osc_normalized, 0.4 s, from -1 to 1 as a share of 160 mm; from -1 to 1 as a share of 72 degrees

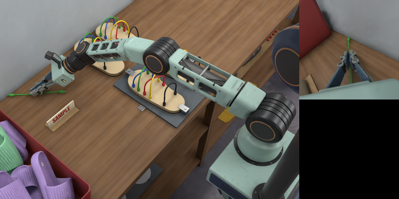R 841 244 23, 51 62 -59, 78 -63 1, 4. Base. Camera -82 661 1191, 38 -46 -80, -77 -64 0

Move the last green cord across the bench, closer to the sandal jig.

[-0.097, -0.021, 0.493, 0.005, 0.017, 0.012, 1.00, 0.000, 0.000, 0.000]
